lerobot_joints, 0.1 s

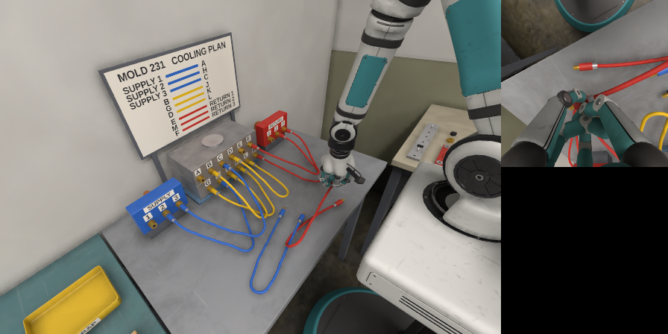R joints 21 26 141 -43 10 10, 369 -148 86, 4 -15 -99, 98 19 1, 16, tips 0 -9 146, -15 4 119, 9 17 149, -10 17 151, 21 7 91. Torso joints 774. Base. Camera 140 459 678, 57 -53 -63, -73 -68 -9
{"j1.pos": 20.5, "j2.pos": 26.1, "j3.pos": 141.0, "j4.pos": -42.7, "j5.pos": 10.4, "j6.pos": 10.3, "grip.pos": 10, "thumb_x.pos": 0.0, "thumb_y.pos": -8.6, "thumb_z.pos": 146.3, "index_x.pos": -14.5, "index_y.pos": 4.0, "index_z.pos": 119.0, "middle_x.pos": 8.7, "middle_y.pos": 17.3, "middle_z.pos": 148.9, "ring_x.pos": -10.3, "ring_y.pos": 17.1, "ring_z.pos": 150.8, "little_x.pos": 20.6, "little_y.pos": 7.3, "little_z.pos": 91.0, "t1.pos": 773.8, "forward.pos": 0.0, "left.pos": 0.0, "turn_left.pos": 0.0}

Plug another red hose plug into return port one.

{"j1.pos": 26.8, "j2.pos": 24.8, "j3.pos": 138.3, "j4.pos": -32.4, "j5.pos": 12.5, "j6.pos": -8.6, "grip.pos": 0, "thumb_x.pos": 0.0, "thumb_y.pos": 11.5, "thumb_z.pos": 132.4, "index_x.pos": -16.2, "index_y.pos": 5.4, "index_z.pos": 116.3, "middle_x.pos": 1.0, "middle_y.pos": 1.0, "middle_z.pos": 139.8, "ring_x.pos": -0.2, "ring_y.pos": -0.8, "ring_z.pos": 140.6, "little_x.pos": 20.2, "little_y.pos": 6.1, "little_z.pos": 93.7, "t1.pos": 773.8, "forward.pos": -0.1, "left.pos": 0.1, "turn_left.pos": 0.0}
